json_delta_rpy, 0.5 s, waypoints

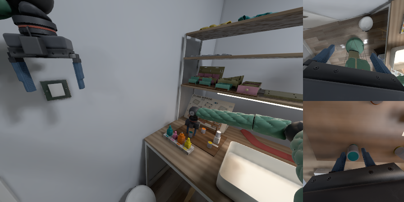R 758 -561 46, 0 0 -100, -78 -63 0, 48. L 498 152 563, 0 0 -100, 0 -100 0, 110. Base. Camera 151 -28 624, 90 -26 -35, -27 -96 0

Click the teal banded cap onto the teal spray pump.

{"right": {"position": {"x": 0.4, "y": 0.8, "z": 0.7}, "rotation": {"roll": -0.4, "pitch": 0.1, "yaw": 0.0}, "grip": 0.24}, "left": {"position": {"x": -0.3, "y": 0.4, "z": 0.1}, "rotation": {"roll": 0.0, "pitch": -0.1, "yaw": 0.0}}}
